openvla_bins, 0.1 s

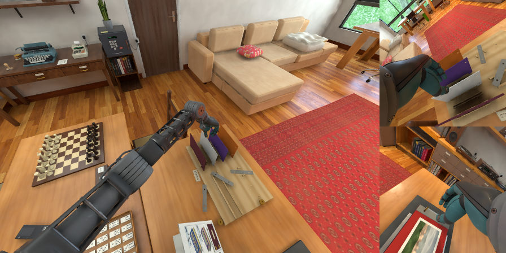R 496 617 406, 3 65 76, 45 67 -59, 27, tips 15 26 124, 23 68 125, 6 68 125, -10 40 66. L 109 45 796, -7 70 71, -91 24 -33, 20, tips 15 -30 125, 24 -64 125, 6 -65 125, -10 -40 66. Base. Camera 818, 0 -66 -75

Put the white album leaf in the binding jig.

128 127 126 128 128 128 72 128 128 128 128 128 128 128 128 128 128 128 128 128 128 128 128 128 128 53 128 128 128 128 128 128 128 128 128 128 128 128 128 128 128
